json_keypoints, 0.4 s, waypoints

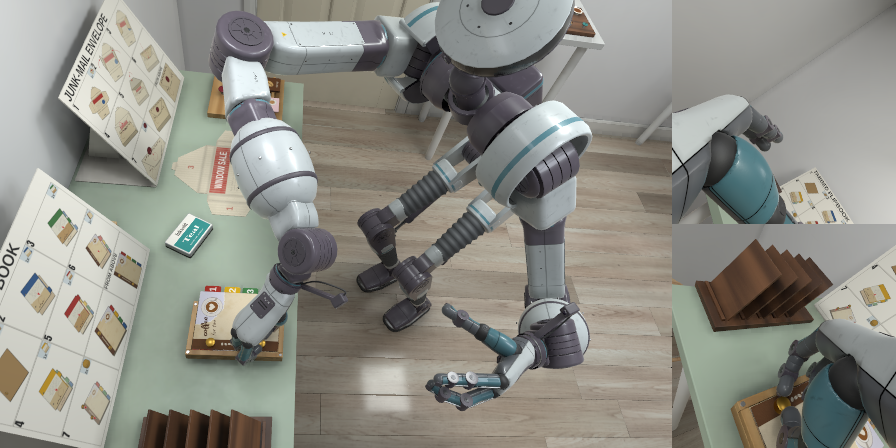R 753 198 832, 1 -1 -100, 99 16 1, 1, tips 17 41 133, 33 69 136, 9 55 90. L 515 418 1033, 65 -76 8, -75 -65 -13, 119, tips 21 13 152, 30 -130 154, 6 -130 154. Base. Camera 928 509 1773, -41 -42 -81, -84 52 15
{"right": {"points": [752.5, 198.5, 951.9, 743.0, 195.9, 831.8, 763.6, 199.4, 831.9], "thumb": [17.4, 40.7, 133.4], "index": [32.8, 69.2, 135.8], "middle": [8.8, 54.9, 90.2]}, "left": {"points": [437.9, 509.5, 1023.4, 463.5, 373.2, 1023.4, 567.4, 463.6, 1042.1], "thumb": [21.4, 13.5, 151.9], "index": [29.9, -129.6, 153.6], "middle": [5.8, -130.1, 154.5]}, "base": [0.0, 0.0, 0.000]}

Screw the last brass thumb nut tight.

{"right": {"points": [752.1, 198.6, 950.9, 743.0, 196.1, 830.9, 762.7, 199.4, 831.0], "thumb": [26.7, 43.8, 131.3], "index": [28.3, 66.7, 133.8], "middle": [8.8, 54.9, 89.5]}, "left": {"points": [437.9, 509.5, 1023.4, 463.4, 373.2, 1023.5, 567.4, 463.6, 1042.1]}}
